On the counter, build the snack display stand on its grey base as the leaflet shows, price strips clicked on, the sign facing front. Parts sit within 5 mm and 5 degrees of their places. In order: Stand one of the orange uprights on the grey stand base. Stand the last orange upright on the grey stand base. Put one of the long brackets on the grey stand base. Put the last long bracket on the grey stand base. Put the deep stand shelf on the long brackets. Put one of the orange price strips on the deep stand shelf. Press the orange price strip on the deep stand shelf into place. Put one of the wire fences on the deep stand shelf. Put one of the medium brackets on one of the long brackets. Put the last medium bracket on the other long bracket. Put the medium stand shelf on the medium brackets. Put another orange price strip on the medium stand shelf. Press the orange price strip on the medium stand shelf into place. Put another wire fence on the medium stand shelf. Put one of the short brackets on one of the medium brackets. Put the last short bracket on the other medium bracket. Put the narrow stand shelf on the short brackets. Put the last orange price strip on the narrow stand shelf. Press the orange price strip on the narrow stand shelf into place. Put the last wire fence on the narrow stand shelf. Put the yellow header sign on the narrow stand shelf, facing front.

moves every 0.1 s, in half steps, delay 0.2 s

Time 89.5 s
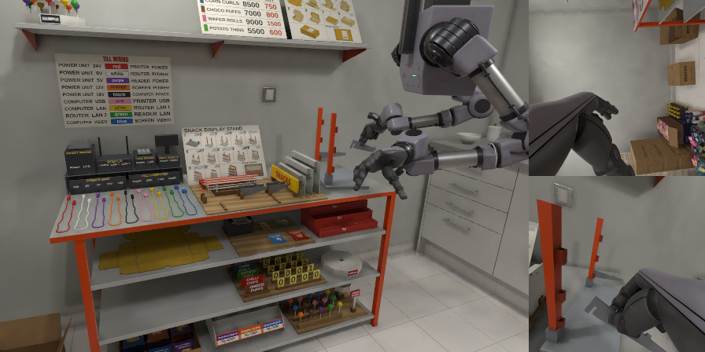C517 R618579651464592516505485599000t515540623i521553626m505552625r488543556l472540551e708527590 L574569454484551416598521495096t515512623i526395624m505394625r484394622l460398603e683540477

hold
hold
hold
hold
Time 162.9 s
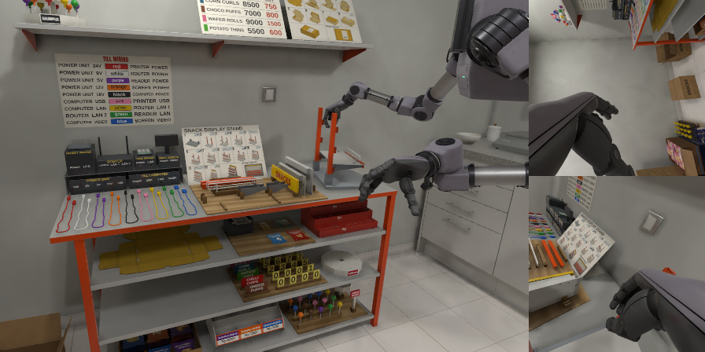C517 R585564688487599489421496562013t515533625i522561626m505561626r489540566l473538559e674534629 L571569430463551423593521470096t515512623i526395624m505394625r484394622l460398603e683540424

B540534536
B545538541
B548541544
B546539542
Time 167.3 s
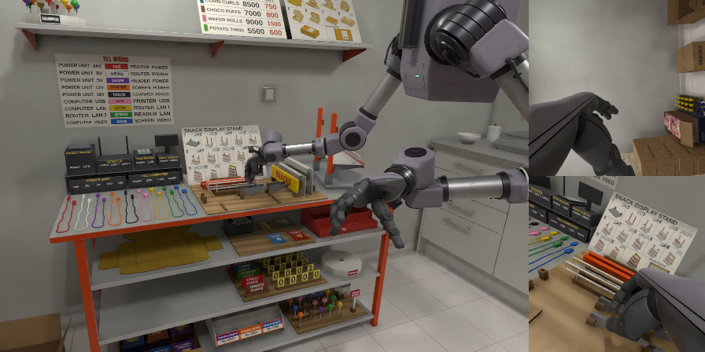C517 R486614609479597491462500592013t515533625i522561626m505561626r489540566l473538559e581554561 L547569389483551416597521493096t515512623i526395624m505394625r484394622l460398603e657540411

R503528500500502500500
R503534500
R500534497
R500532500
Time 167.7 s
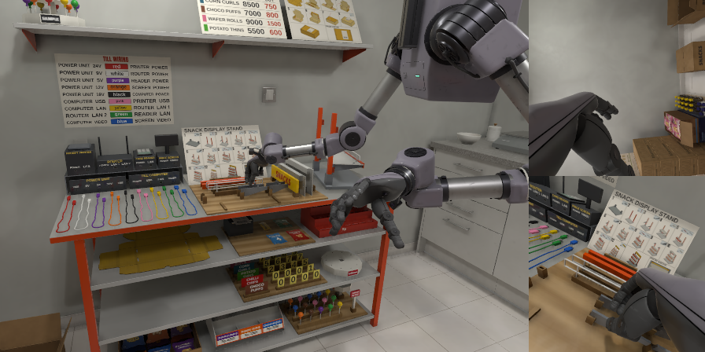C517 R486617609479597491462500593013t515533625i522561626m505561626r489540566l473538559e580554561 L547569389483551416597521493096t515512623i526395624m505394625r484394622l460398603e657540411

R500528500
R500516500
hold
hold
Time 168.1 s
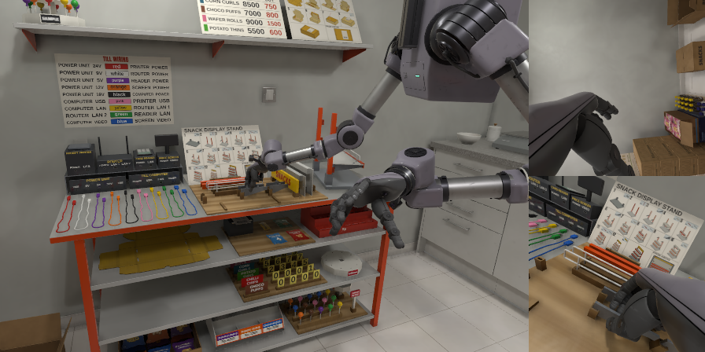C517 R486623609479597491462500593013t515533625i522561626m505561626r489540566l473538559e578553561 L547569389483551416597521493096t515512623i526395624m505394625r484394622l460398603e657540411

Rt500503500i500497500m500498500
Rt500506500i499494500m500494500
Ri499493500
R500500503t500506500i499493500m500494500
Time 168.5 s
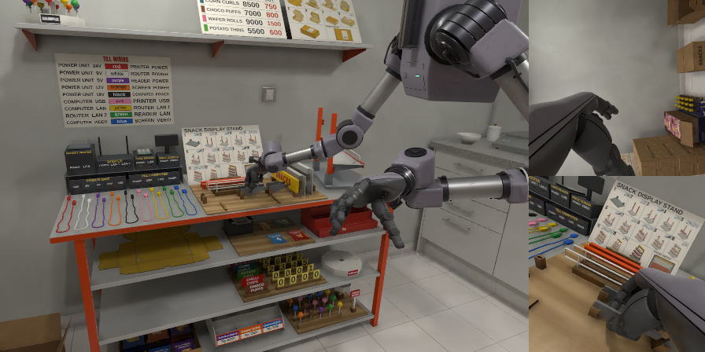C517 R486624608479597491463500593010t515535625i522560626m505560626r489540566l473538559e578553561 L547569389483551416597521493096t515512623i526395624m505394625r484394622l460398603e657540411

Rt500505499i499494499m500494499
Rt501516494i499490496m500492496r500500499l500500499
R500502500t504533482i499483491m500486490r500500497l500500497
Rt507544471i498477487m500480486
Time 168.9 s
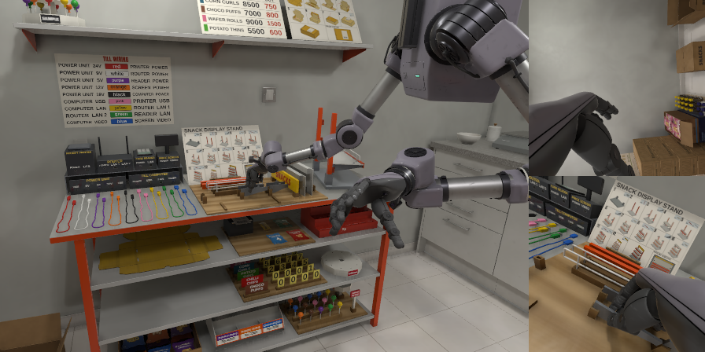C517 R486624609479597491463500593000t515538625i521554626m505553626r489540566l473538559e578553561 L547569389483551416597521493096t515512623i526395624m505394625r484394622l460398603e657540411

R500500503t507542472r500500497l500500498
Rt507541473i498476487m500479487r500500497l500500498
Rl500500498
Rt508541474r500500497l500500498
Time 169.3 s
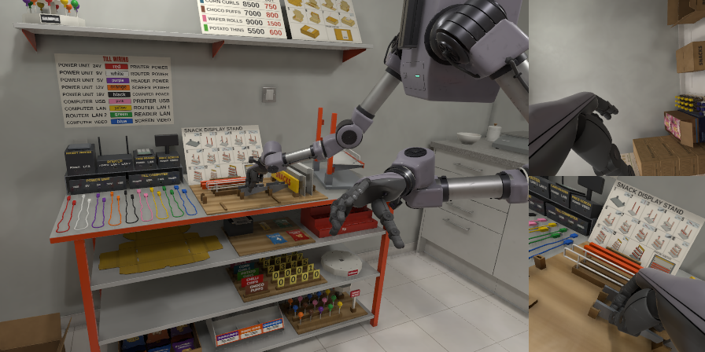C517 R486624609479597491462500593000t514541623i521554625m505553625r489540562l473538556e578553561 L547569389483551416597521493096t515512623i526395624m505394625r484394622l460398603e657540411

hold
Rr500501497l500501498
hold
R500496500
R500484500r500501498l500501498
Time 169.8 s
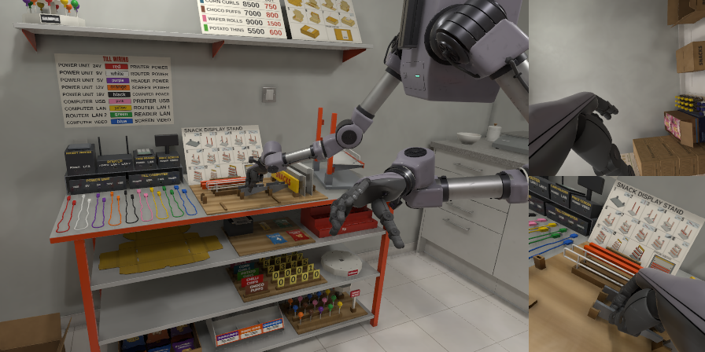C517 R486624609479597491462500593000t514541624i521554625m505553625r489540559l473538554e577552561 L547569389483551416597521493096t515512623i526395624m505394625r484394622l460398603e657540411

R501470501
R501460501
R501460499
R506462497499502501500
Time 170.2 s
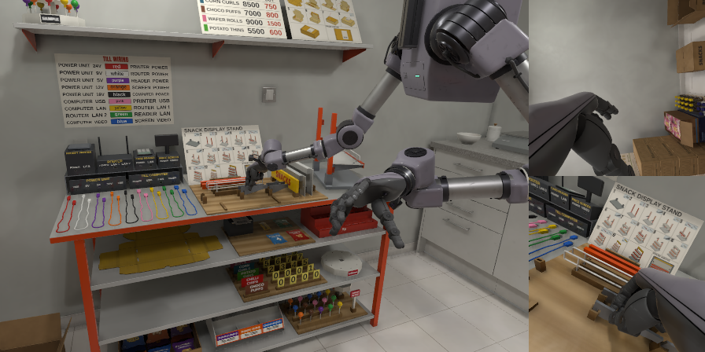C517 R486621609479597492463500593000t515541624i521554625m505553625r488542556l472539551e579553561 L547569389483551416597521493096t515512623i526395624m505394625r484394622l460398603e657540411

R516466493496502501500
R537472483492506503500
R558478476489510503500
R578480470487512504500
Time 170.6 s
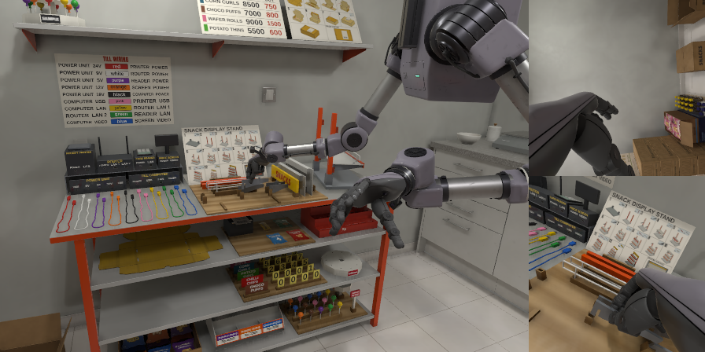C517 R487613608478597491464501593000t515541624i521554625m505553625r488542556l472539551e583555561 L547569389483551416597521493096t515512623i526395624m505394625r484394622l460398603e657540411

R589476470484512504500
R593472472484510504500
R593468475486508503500
R591464478489508503500
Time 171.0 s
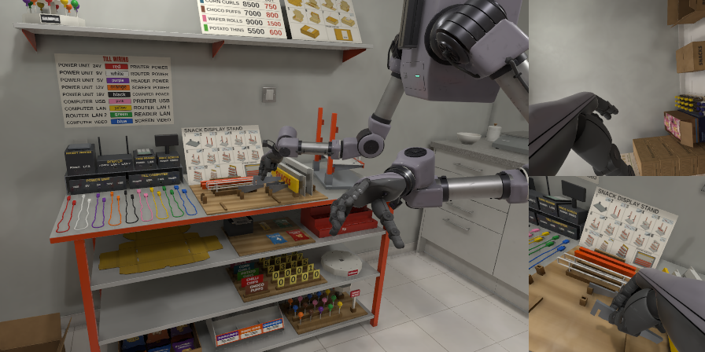C517 R502608603474595484471508595000t515541624i521554625m505553625r488542556l472539551e600561560 L547569389483551416597521493096t515512623i526395624m505394625r484394622l460398603e657540411

R592458476490508501500
R591454478490506501500
R588450478492504500500
R583448479493502499500
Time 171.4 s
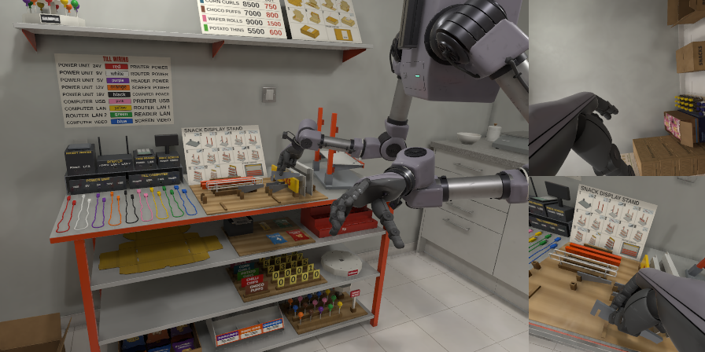C517 R521600598471593478476515596000t515541623i521554625m505553625r488542556l472539551e620563561 L547569389483551416597521493096t515512623i526395624m505394625r484394622l460398603e657540411

R578446479494500497500
R568452480494500497500
R555458482
R542466486
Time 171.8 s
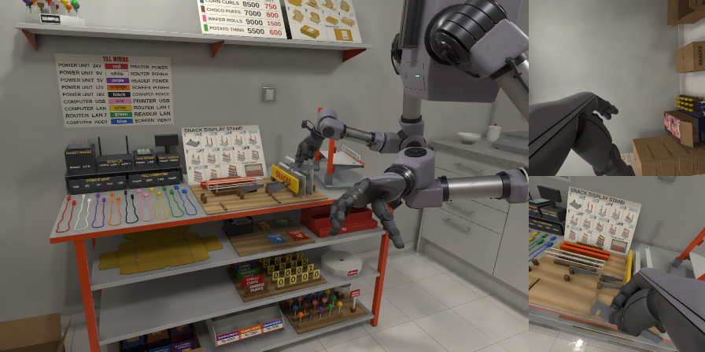C517 R539590593470592474478520596000t515541623i521554625m505553625r488542556l472539551e638559565 L547569389483551416597521493096t515512623i526395624m505394625r484394622l460398603e657540411

R531474489499498499500
R517484494
hold
R500500500
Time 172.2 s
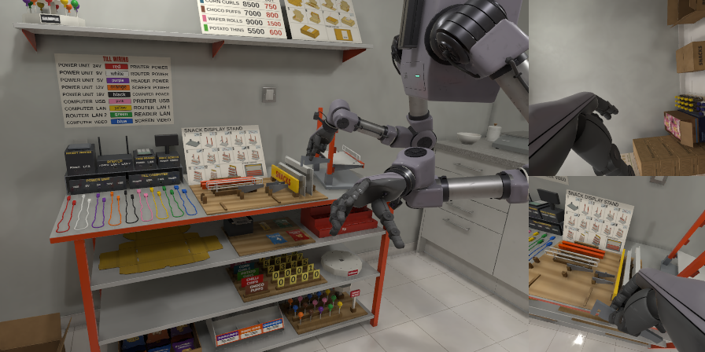C517 R549582590471592473478521595000t515541623i521554625m505553625r488542556l472539551e647555568 L547569389483551416597521493096t515512623i526395624m505394625r484394622l460398603e657540411

Rt509541474i498475487r500501500l500501500
B499499499
B496493495
B491482487
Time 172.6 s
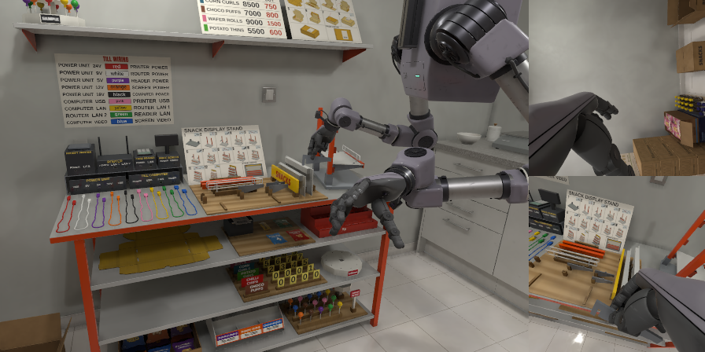C517 R550581590472592473478522595000t515541624i521554625m505553625r488542556l472540551e648555569 L547569389483551416597521493096t515512623i526395624m505394625r484394622l460398603e657540411

B485470478
B479459470
B475450464
B472445460
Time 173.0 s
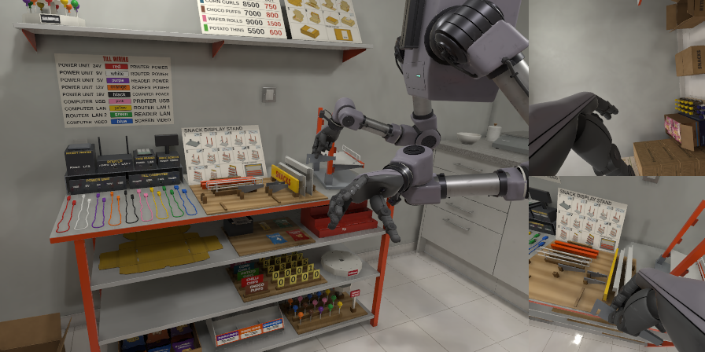C517 R557582597471592473481522596000t515541624i521554626m505553625r488543556l472540551e655555574 L547568397480551417597521490096t515512623i526395624m505394625r484394622l460398603e658540416

B471442458
B471443458
B473448461
B477456467
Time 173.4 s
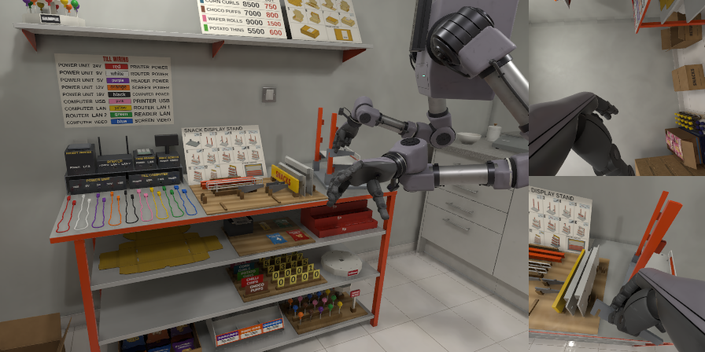C517 R584581624468592477492522597000t515541624i521554626m505553625r488543556l472540551e679555590 L552569427471551419595521479096t515512623i526395624m505394625r484394622l460398603e664540432

B482465474
B489478483
B495490492
hold
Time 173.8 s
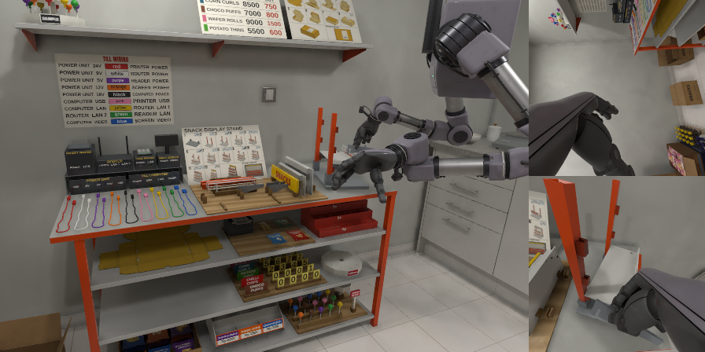C517 R611581645466592480502522598000t515541624i521554626m505553625r488543556l472540551e701555601 L560569451463552423593521470096t515512623i526395624m505394625r484394622l460398603e671540445

hold
hold
hold
hold
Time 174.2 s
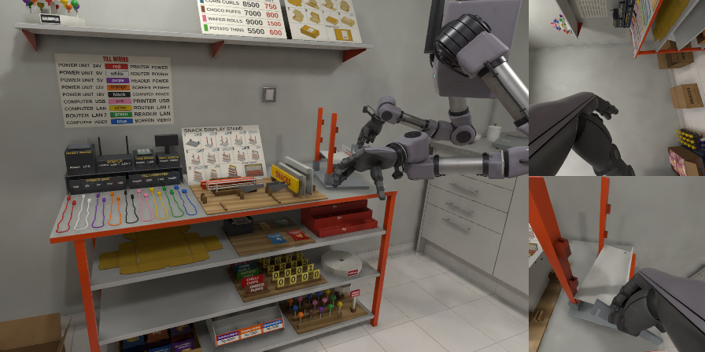C517 R614582647465592481503522598000t515541624i521554626m505553625r488543556l472540551e704555602 L560569454462551423592521468096t515512623i526395624m505394625r484394622l460398603e672540447

hold
R494496517504498499500
R487492535508494497500
R482490555511492497500
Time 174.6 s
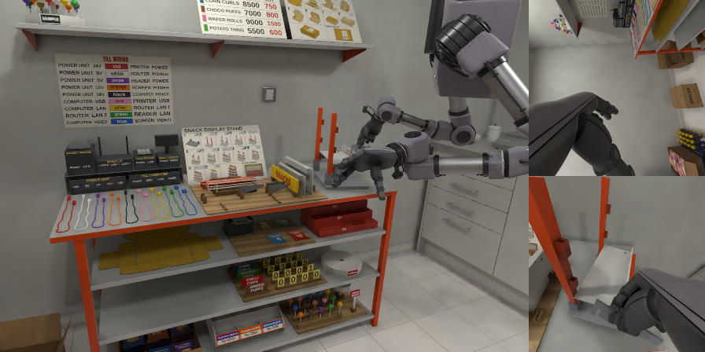C517 R614582647466592481503522598000t515541624i521554626m505553625r488543556l472540551e704555602 L560569454462551423592521468096t515512623i526395624m505394625r484394622l460398603e672540447

R477490568513492496500
R473490583514492494500
R470490592516492493500
R472488596516494493500
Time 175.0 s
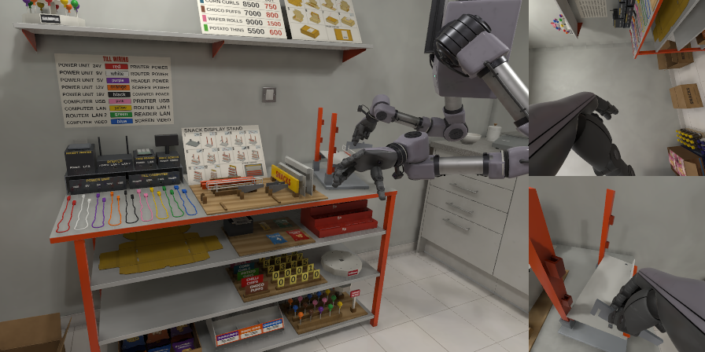C517 R610580659469594487498513599000t515541624i521554626m505553625r488543556l472540551e702553613 L560569454462551423592521468096t515512623i526395624m505394625r484394622l460398603e672540447

R473488598513496493500
R473486598511496494500
R474484596513496496500
R476484595513496496500
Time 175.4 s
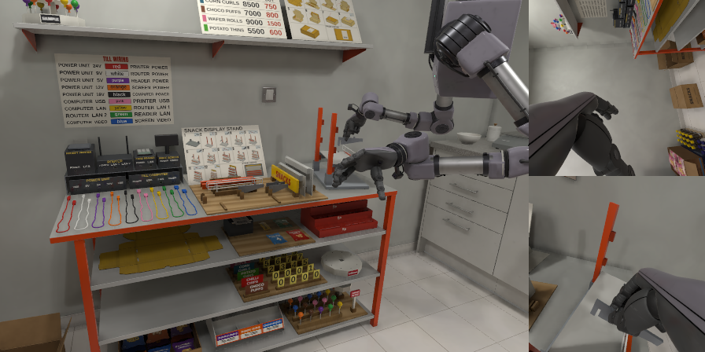C517 R604578680474596494494504600000t515541624i521554626m505553625r488543556l472540551e695548629 L560569454462551423592521468096t515512623i526395624m505394625r484394622l460398603e672540447

R476482598510498496500
R474480593508498497500
R474478590508496497500
R474482579507496499500
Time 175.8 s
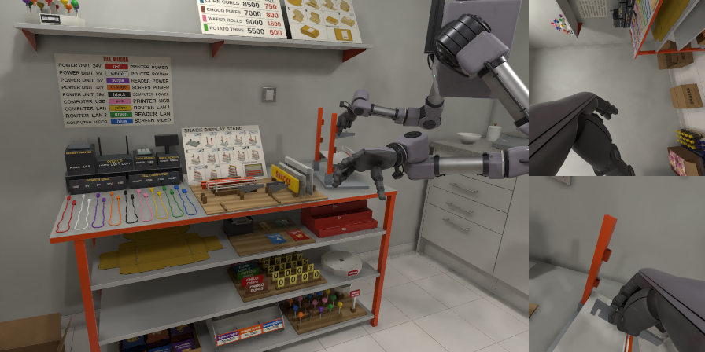C517 R599574700477597500492498600000t515541624i521554626m505553625r488543556l472540551e687544638 L560569454462551423592521468096t515512623i526395624m505394625r484394622l460398603e672540447

R476484566506496500500
R477490551504496501500
R480496537503496500500
R489500517
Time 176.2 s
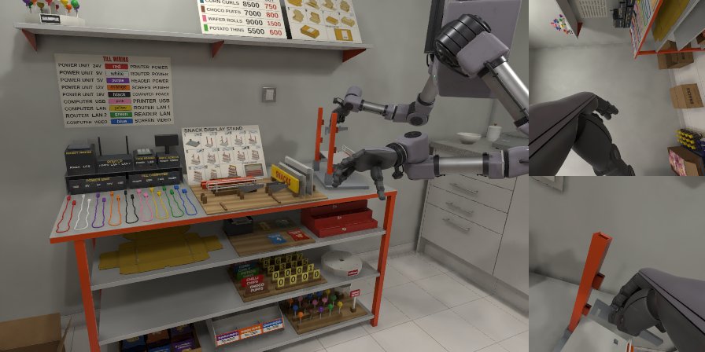C517 R593570716478597504488494599000t515541624i521554626m505553625r488543556l472540551e676542644 L560569454462551423592521468096t515512623i526395624m505394625r484394622l460398603e672540447

hold
hold
hold
hold
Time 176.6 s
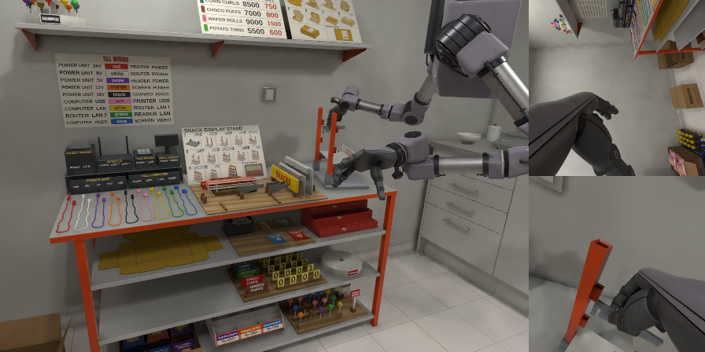C517 R591570719478597504487493599000t515541624i521554626m505553625r488543556l472540551e671541645 L560569454462551423592521468096t515512623i526395624m505394625r484394622l460398603e672540447

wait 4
Ri498474486m500480488
hold
hold
hold
R499500501
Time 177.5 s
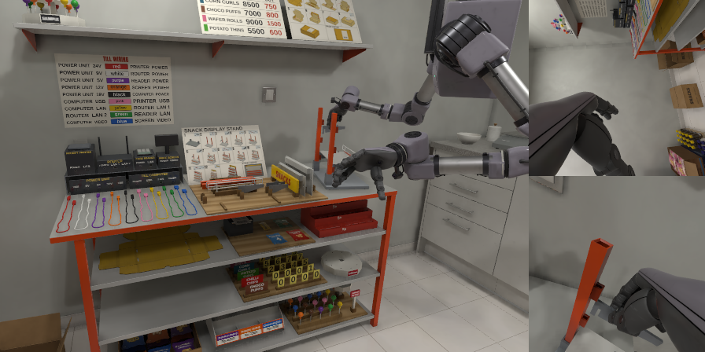C517 R591570719478597504487493599000t515541624i521554626m505553625r488543556l472540551e671541645 L560569454462551423592521468096t515512623i526395624m505394625r484394622l460398603e672540447

R497500500
hold
hold
hold
R492508497503494500500
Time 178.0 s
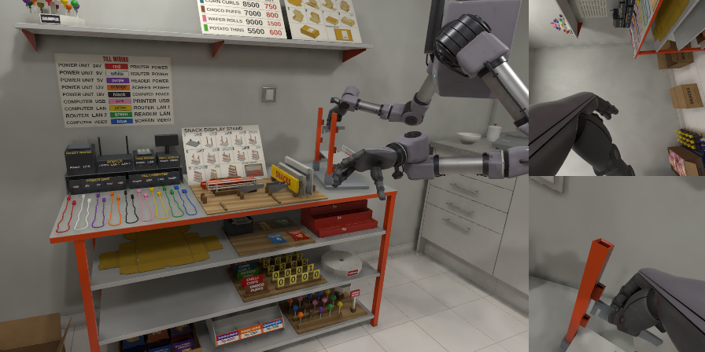C517 R591570719478597504487493599000t515541624i521554626m505553625r488543556l472540551e671542645 L560569454462551423592521468096t515512623i526395624m505394625r484394622l460398603e672540447

R484518496506490500500
R486522494506492500500
R492518497
R497520500
R497522500
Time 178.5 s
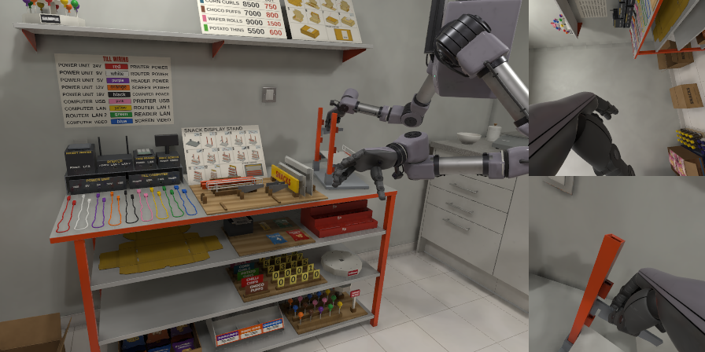C517 R589573718478597506482490598000t515541624i521554626m505553625r488543556l472540551e669543643 L560569454462551423592521468096t515512623i526395624m505394625r484394622l460398603e672540447

R499524499
R499526499
R499528499
R497526500
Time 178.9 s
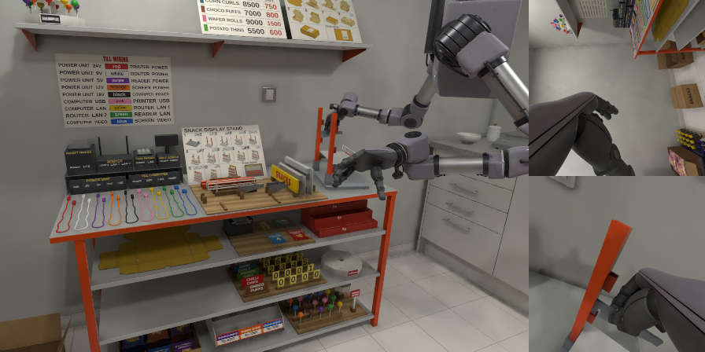C517 R588578718478597506482490598000t515541624i521554626m505553625r488543556l472540551e668545641 L560569454462551423592521468096t515512623i526395624m505394625r484394622l460398603e672540447

R497516500
hold
R499502499
hold
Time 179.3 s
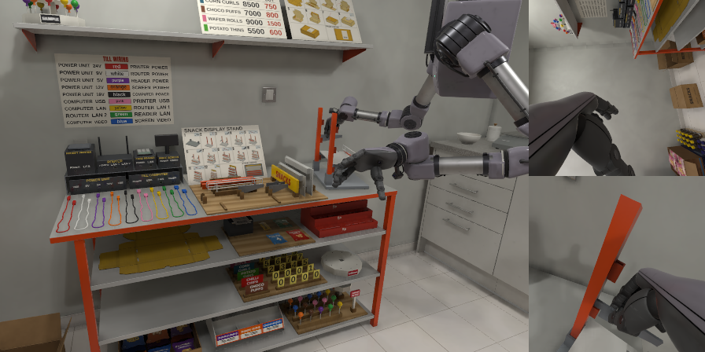C517 R588582719478597506482490598000t515541624i521554626m505553625r488543556l472540551e667546640 L560569454462551423592521468096t515512623i526395624m505394625r484394622l460398603e672540447

hold
Rt506532483i498480490m500485491
Rt502512496i499493497m500494497
Rt500499500i500501500m500501500
hold
Ri500501500
Rt500500499m500501500
Rt500498500i500502500m500503500
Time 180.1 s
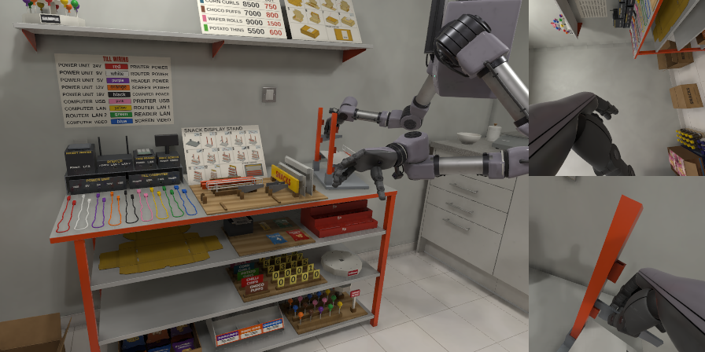C517 R588582718478597506482490598001t515539624i521556626m505555625r488543556l472540551e667546639 L560569454462551423592521468096t515512623i526395624m505394625r484394622l460398603e672540447

Rt500493500i501507499m500507499r500499503l500499502
Rt500492501i501507499m500507500r500499505l500499504
Rt500495500i500504499r500499505l500499504
Rt500498500i500501500r500499505l500499505
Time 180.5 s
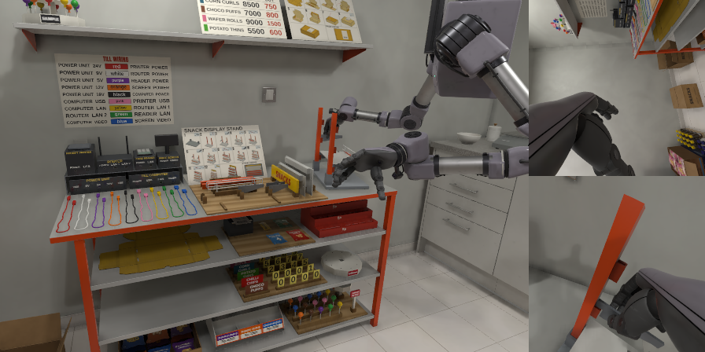C517 R588583718478597506482490598007t515536624i521559626m505558625r488543557l472540551e667546639 L560569454462551423592521468096t515512623i526395624m505394625r484394622l460398603e672540447

Rr500499505l500499504
Rr500499504l500499503
Rl500499502
hold
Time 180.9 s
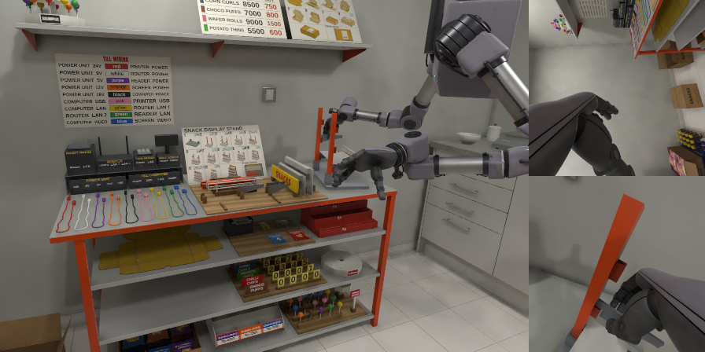C517 R588583718478597506482490598017t515531624i522563625m505563625r489541563l473539557e667546639 L560569454462551423592521468096t515512623i526395624m505394625r484394622l460398603e672540447

R501498501
R504482501
R508466500
R516456496501502496500
R524450487501506490500
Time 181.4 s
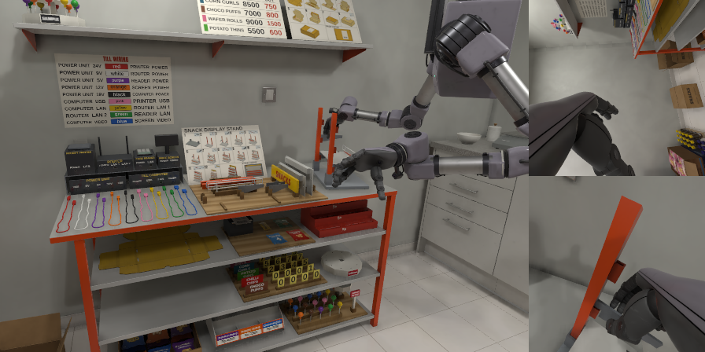C517 R588581718478597506482490598017t515531624i522563625m505563625r489540566l473538559e668546640 L560569454462551423592521468096t515512623i526395624m505394625r484394622l460398603e672540447

R528450466501510484500
R530448445503514480500t500501500m500498500
R520454424501514482500m500499500
R507456417501512487500t501509498i500496499m500496498r500500499l500500499
